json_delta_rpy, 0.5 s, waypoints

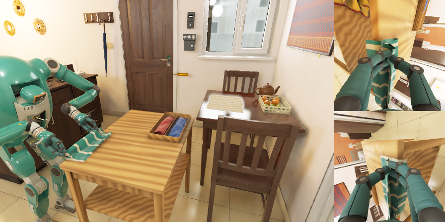R 418 -119 797, 84 -1 -54, -54 0 -84, 0, tips 0 -7 146, 12 5 148, -12 7 148. L 425 133 796, 85 -1 -53, 53 -1 85, 0, tips 0 8 146, 12 -3 147, -12 -5 147. Base. Camera 1179 -703 1356, -29 88 -39, 95 31 -1

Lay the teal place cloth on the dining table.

{"right": {"position": {"x": -0.4, "y": -0.8, "z": -7.4}, "rotation": {"roll": -0.1, "pitch": -0.4, "yaw": 0.1}, "thumb": {"thumb_x": 0.0, "thumb_y": 12.9, "thumb_z": -5.7}, "index": {"index_x": 0.0, "index_y": -11.7, "index_z": -5.2}, "middle": {"middle_x": 0.0, "middle_y": -10.3, "middle_z": -4.6}}, "left": {"position": {"x": -1.2, "y": -0.1, "z": -6.9}, "rotation": {"roll": 0.1, "pitch": -0.1, "yaw": 0.0}, "thumb": {"thumb_x": 0.0, "thumb_y": -10.8, "thumb_z": -5.0}, "index": {"index_x": 0.0, "index_y": 7.9, "index_z": -3.7}, "middle": {"middle_x": 0.0, "middle_y": 7.9, "middle_z": -3.8}}}
